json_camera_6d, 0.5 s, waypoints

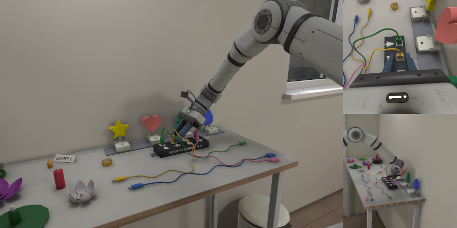R 19 88 818, -63 77 -10, -42 -23 88, 31. Camera 339, -2 -97 -25
{"arm": {"position": [0.019, 0.088, 0.818], "rotation": [-0.652, -0.594, -0.471, -0.423, -0.231, 0.876], "gripper": 0.031}}

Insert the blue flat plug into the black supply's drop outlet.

{"arm": {"position": [0.042, 0.049, 0.820], "rotation": [-0.657, -0.580, -0.482, -0.367, -0.313, 0.876], "gripper": 0.044}}
